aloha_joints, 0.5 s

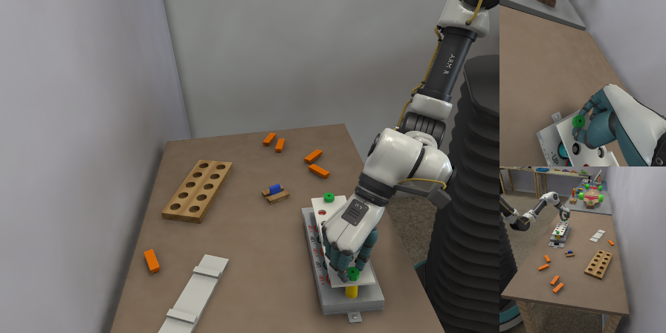R joints 20 15 96 -6 -83 33, 521 -375 96, 0 -1 -100, 82 -57 0, 12, tips 15 28 124, 15 66 126, 7 44 74, -10 40 66, -21 39 59. Torso joints 376. Base. Camera 1037 -339 667, -77 -32 -55, -31 94 -10
[0.341, 0.264, 1.679, -0.100, -1.455, 0.575, 0.12, 0.015, 0.028, 0.124, 0.015, 0.066, 0.126, 0.007, 0.044, 0.074, -0.010, 0.040, 0.066, -0.021, 0.039, 0.059, 0.376, 0.000, 0.000, 0.000]

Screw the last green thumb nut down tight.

[0.335, 0.271, 1.686, -0.075, -1.450, 0.555, 0.00, 0.018, 0.048, 0.118, 0.019, 0.041, 0.117, 0.007, 0.044, 0.072, -0.010, 0.040, 0.064, -0.021, 0.039, 0.058, 0.376, 0.000, 0.000, 0.000]
